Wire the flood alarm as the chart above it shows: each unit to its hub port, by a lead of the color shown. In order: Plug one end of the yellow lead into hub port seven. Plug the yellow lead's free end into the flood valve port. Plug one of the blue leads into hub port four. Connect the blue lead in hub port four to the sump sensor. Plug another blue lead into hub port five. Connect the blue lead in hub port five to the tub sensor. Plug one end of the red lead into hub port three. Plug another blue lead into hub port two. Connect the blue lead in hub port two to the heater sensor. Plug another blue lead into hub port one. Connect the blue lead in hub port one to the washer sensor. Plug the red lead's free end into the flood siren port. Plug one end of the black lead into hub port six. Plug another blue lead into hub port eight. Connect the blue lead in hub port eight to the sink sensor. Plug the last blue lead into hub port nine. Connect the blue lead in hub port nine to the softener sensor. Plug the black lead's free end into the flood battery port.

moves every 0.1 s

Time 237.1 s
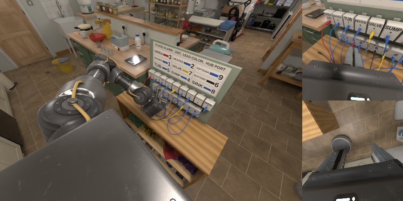C547 R627578216500600500567500425110e612489157 L512634388522545587591523465004e442572373 E548547

L451513534500486495500
L449512535499485496500
L450510534499485496500
L450511534498485496500
L450513534498485496500
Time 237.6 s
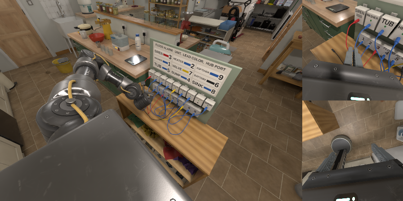C547 R627578216500600500567500425110e612489157 L488639406503546589598515488004e429567371 E548547

L452518532497486496500
L454523531497486496500
L458528530496485496500e480521487
L460534529495485495500e487524488
L464540527494485495500e499524493
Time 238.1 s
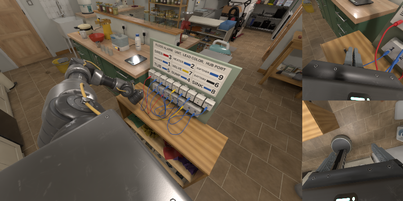C547 R627578216500600500567500425110e612489157 L467653421485552584599508513004e418573365 E548547

L472545527494485494500
L482547525493485494500
L490550524493486494500
L496544519493488494500
L500534513495491496500
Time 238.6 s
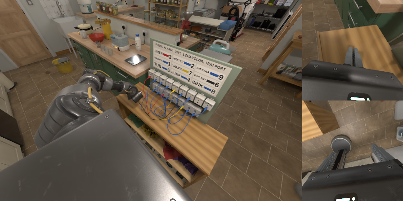C547 R627577216500600500567500425110e612489157 L459675433472563573594501535004e427586364 E548547

L501520508497494497523
L501509502
hold
hold
hold
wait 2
